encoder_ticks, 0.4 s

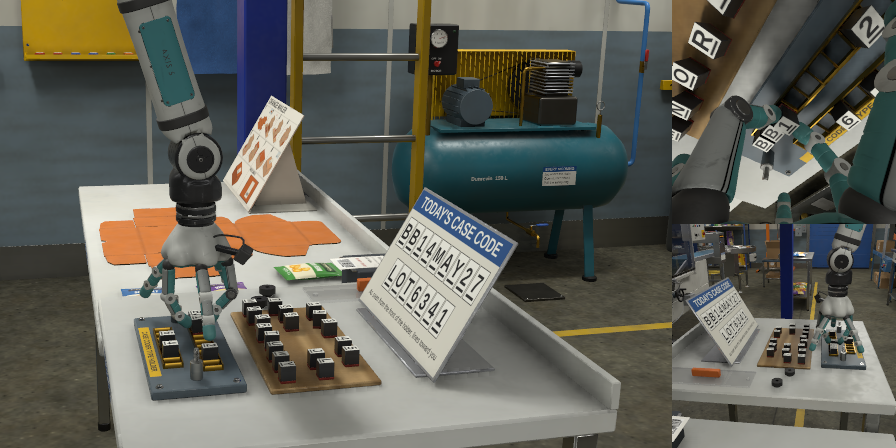R joints 1 49 114 0 17 -158, 512 -11 39, 1 0 -100, -92 39 -1, 86, tips 0 -18 145, 111 -36 130, 9 14 147, -69 95 129, -111 -36 130. Torso joints 863. Base. Camera 178 -1453 563, 35 90 -25, 93 -35 2
2064,2603,3344,2044,2241,247,86,0,-18,145,111,-36,130,9,14,147,-69,95,129,-111,-36,130,863,0,0,2048

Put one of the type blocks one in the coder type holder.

2064,2614,3339,2044,2234,247,71,0,-14,143,112,-37,129,7,7,143,-69,95,129,-112,-37,129,863,0,0,2048
